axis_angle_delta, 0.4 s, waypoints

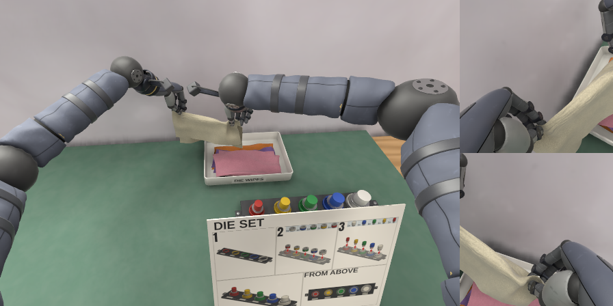R 644 -8 235, 7 4 -100, 98 -20 6, 0, tips 16 45 122, 21 58 126, 3 55 125, -13 49 121, -27 51 109. L 702 173 232, 2 -9 -100, -89 46 -6, 0, tips 15 -48 121, 23 -56 126, 4 -55 125, -13 -49 121, -27 -50 109. Base. Head 0 48. Camera 129 1 661, 67 0 -74, 0 -100 0

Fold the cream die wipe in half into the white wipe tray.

right position: -0.6 -3.1 -1.0; rotation: -0.01 -0.01 1.00 4.7; thumb: 0.4 3.0 -1.8; index: -0.2 -2.4 -1.1; middle: 0.1 -1.1 -0.5; little: 0.0 0.0 0.0
left position: -1.9 -2.9 -0.7; rotation: 0.00 0.00 1.00 4.8; thumb: 0.5 -2.7 -1.6; index: -0.4 2.3 -1.1; middle: 0.1 1.1 -0.6; ring: 0.0 0.0 0.0; little: 0.0 0.0 0.0
base: 0.0 0.0 0.0
